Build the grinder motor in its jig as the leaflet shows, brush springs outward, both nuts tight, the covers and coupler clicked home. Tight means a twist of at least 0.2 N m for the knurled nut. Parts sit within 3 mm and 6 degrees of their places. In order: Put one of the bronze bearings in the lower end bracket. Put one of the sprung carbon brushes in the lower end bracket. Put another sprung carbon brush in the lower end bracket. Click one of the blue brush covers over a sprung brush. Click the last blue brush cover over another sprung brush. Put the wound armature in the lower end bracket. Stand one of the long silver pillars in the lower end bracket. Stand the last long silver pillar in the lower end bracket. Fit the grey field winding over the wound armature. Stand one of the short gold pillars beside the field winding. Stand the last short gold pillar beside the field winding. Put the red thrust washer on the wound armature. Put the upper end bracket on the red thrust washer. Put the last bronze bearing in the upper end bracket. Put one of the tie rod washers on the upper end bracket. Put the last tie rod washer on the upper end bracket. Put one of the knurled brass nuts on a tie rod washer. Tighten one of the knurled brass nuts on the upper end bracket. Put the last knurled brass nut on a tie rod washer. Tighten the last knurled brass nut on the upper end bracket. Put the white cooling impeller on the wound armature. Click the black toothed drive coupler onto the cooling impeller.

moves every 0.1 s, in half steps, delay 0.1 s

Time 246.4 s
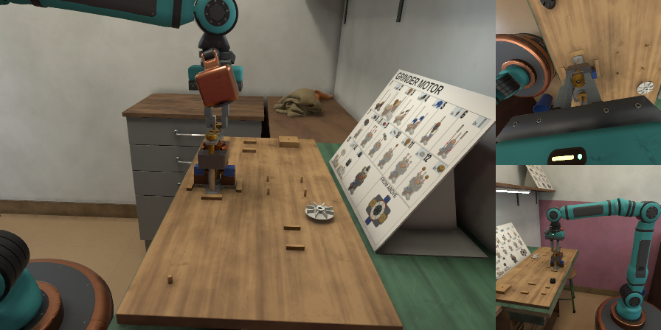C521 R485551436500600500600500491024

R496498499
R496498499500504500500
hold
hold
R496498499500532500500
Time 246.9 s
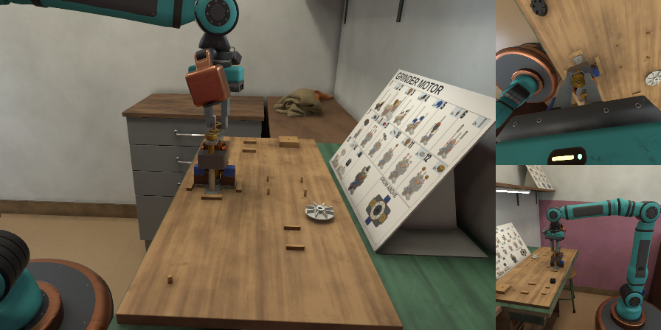C521 R485551436500600500598500479024

R496498499500560500500
R496498499500564500500
R496498500501546502500
R497498499501524502500
hold
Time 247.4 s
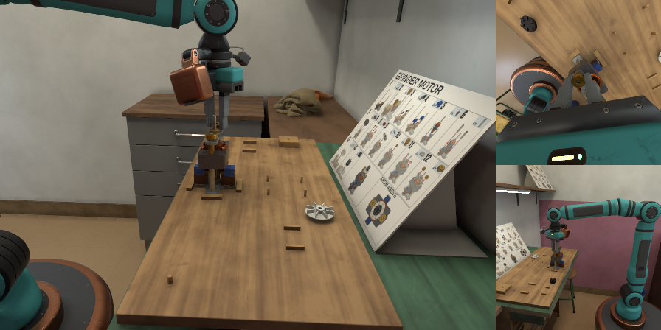C521 R485551436500600500586500449023

hold
R497498499500500500500
hold
R497498499500504500500
R497498499500526500500
R497498499500552500500
R497498500500572500500
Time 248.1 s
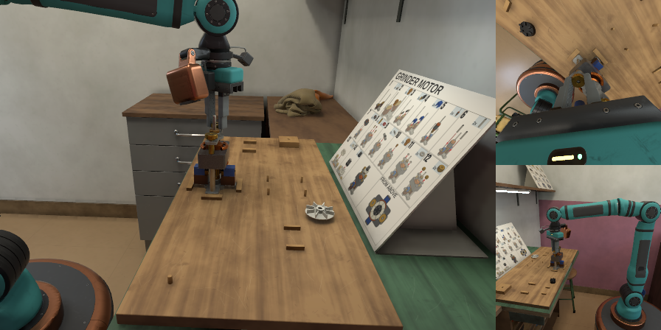C521 R485551436500600500581500442023

R497498500500576500500
R497498500500564500500
R496498499500544500500
R496498500500524500500
hold
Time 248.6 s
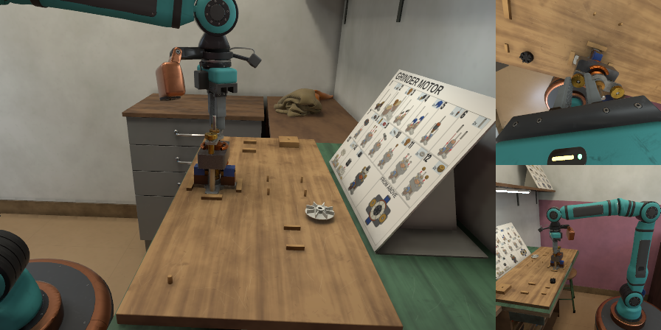C521 R485552436500600500545500411024

R497498501502504501500
hold
hold
R497498501500458500510
R497498501500412500507
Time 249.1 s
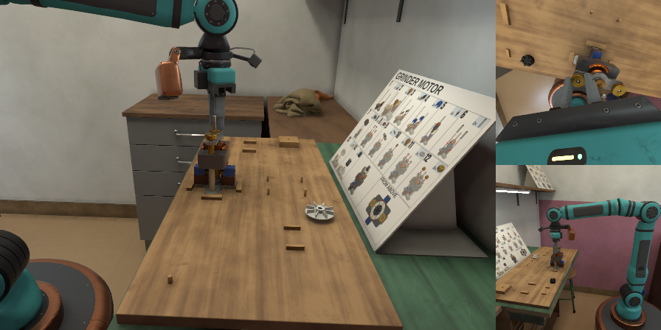C521 R485552436500600500541500409024

R498496499500380500500
R498496499502372501500
R499498499500372500500
R497498499500372500500
R497498499500372500500
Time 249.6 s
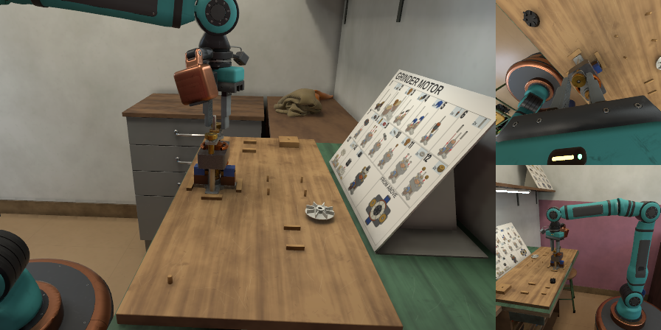C521 R485551436499600500595501468031

R496498499500372500500
R498498500500372500500
R498498499501374498500
R498496499501374498500
R497498498501372498500
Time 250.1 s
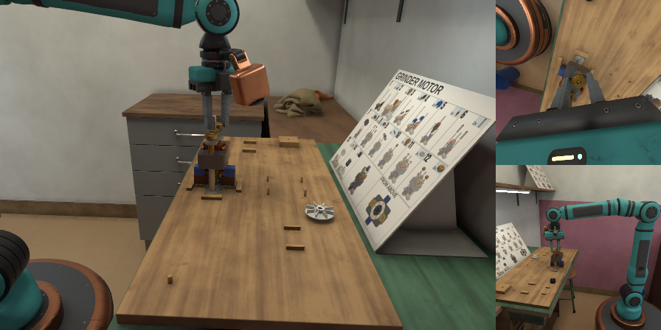C521 R485551436499600499578501562031

R497498500500372500500
R497498499500380500500
R497498499500418500500
R498496498502458500500
hold
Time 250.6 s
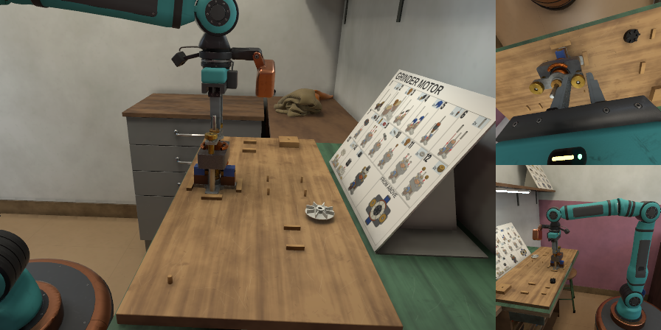C521 R485552436500600499498501600031

hold
R498498500500502500500
hold
hold
R498498500500500500481
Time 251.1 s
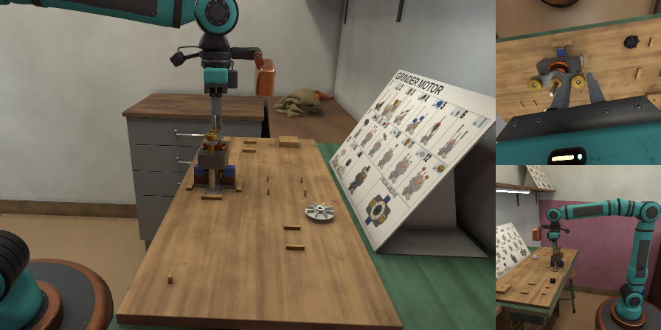C521 R485551436500600500493500600031

hold
hold
hold
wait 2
R498498500500532500500
R498498500500562500500
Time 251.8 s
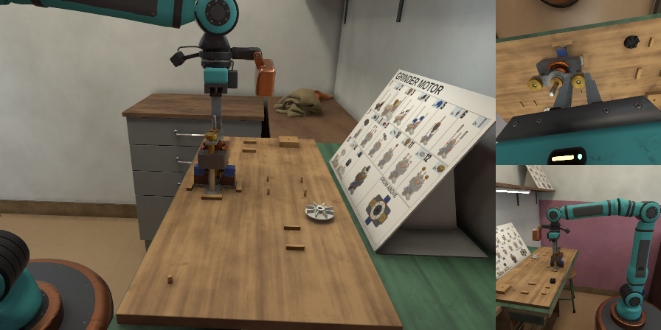C521 R485551436500600500494500600024

R498498500500568500500
R498498498500548500500
R496498499500526500500
hold
hold
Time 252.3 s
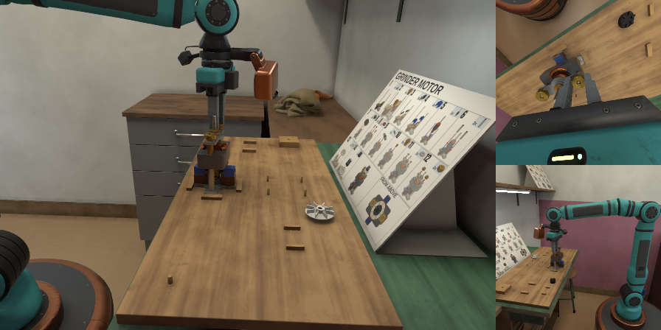C521 R485551436500600500530500595023

hold
R496498499500492500500
R494498500500482500500
R494498500500474500500
R492498500500472500500
R494498499500476500500
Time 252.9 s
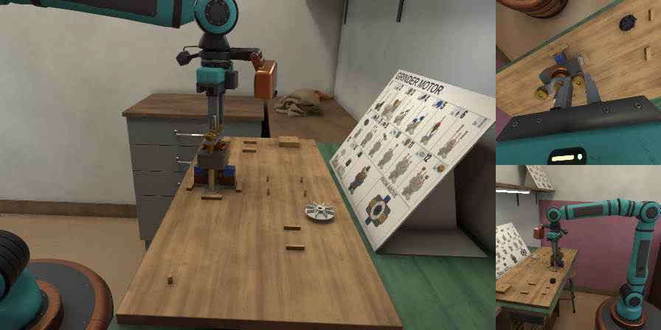C521 R485551436500600500523500597023

R494498499500480500500
hold
R498498498
hold
hold
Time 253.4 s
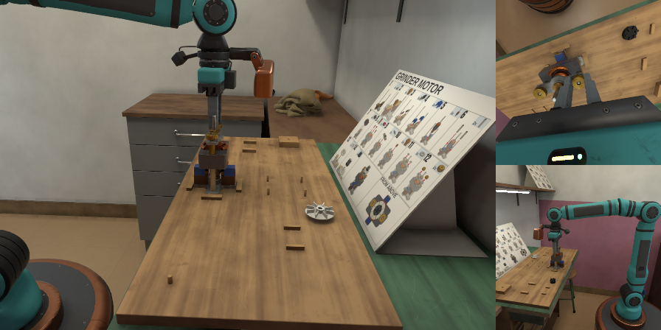C521 R484551436500600500511500599022

R498498498500498500510
R498498498500498500508
hold
hold
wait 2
R498482500
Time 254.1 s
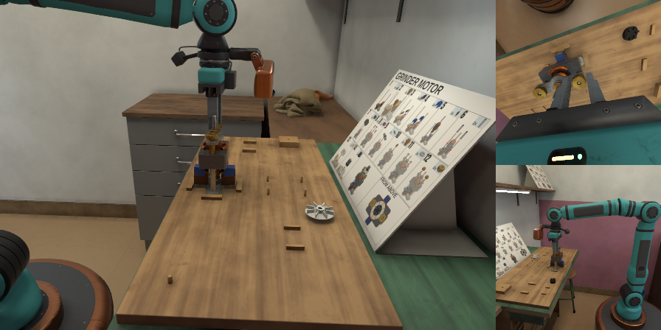C521 R484552436499600500510500599030

R498464500
R498438500
R500424498
R507428491500496500500
R518448484500490500500
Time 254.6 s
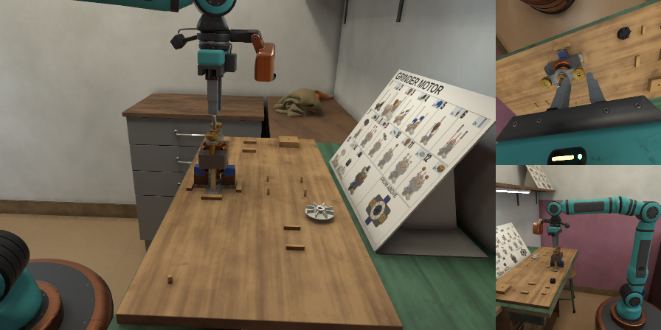C521 R484541436500600500510500599030

R539480468500478500500
R560504453500470500500
R573524441500464500500
R579534437500462500540
R578540439500460500500
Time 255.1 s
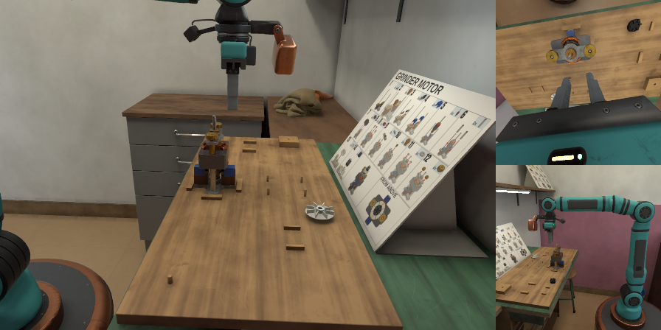C521 R496539427499600500490500600031

R578544439500460498500
R577546439500462498500
R576548439499462498500
R574550440498462499500
R575554441498462499500
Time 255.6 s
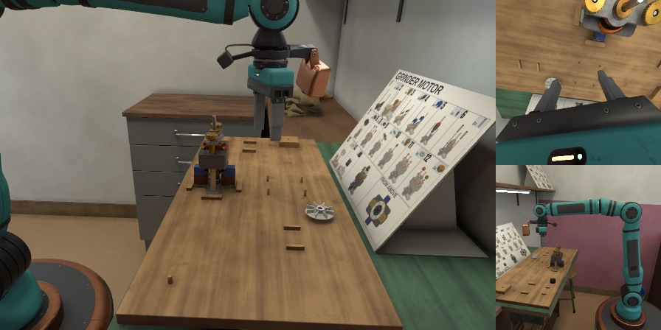C521 R514550414500600500461500592070

R573556441500462500500
R572558441500462500500
R571560442501462498500
R567562447501464498500
R556560455498470499500
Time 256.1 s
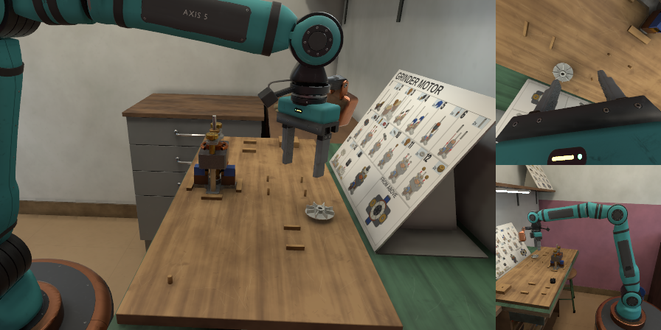C521 R531563401500600500435500576070

R542556465499476499500
R524542479499484499500
R512530489500490500500
hold
hold
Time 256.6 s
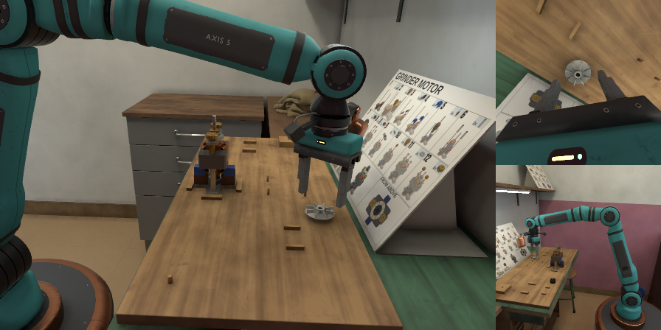C521 R538574395500600500424500565070

R497498500
hold
hold
R497508500
R497520500
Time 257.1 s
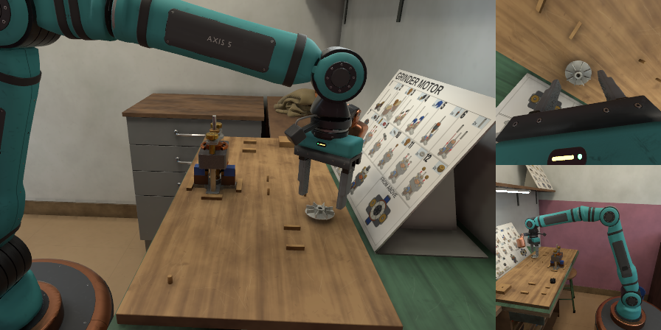C521 R538575395500600500424500565070

R497530500
R497530500
R497522500
R497514500
R497508500
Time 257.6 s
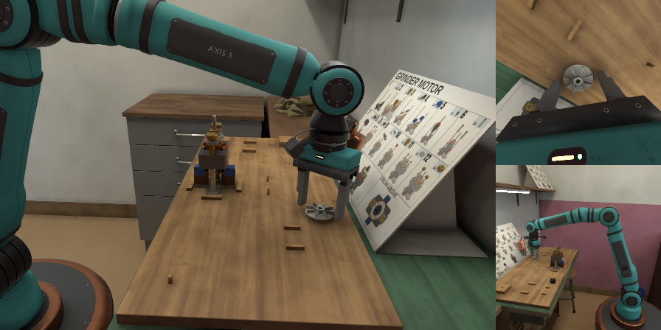C521 R538581395500600500424500565070

hold
hold
R499498498500500500472
hold
hold
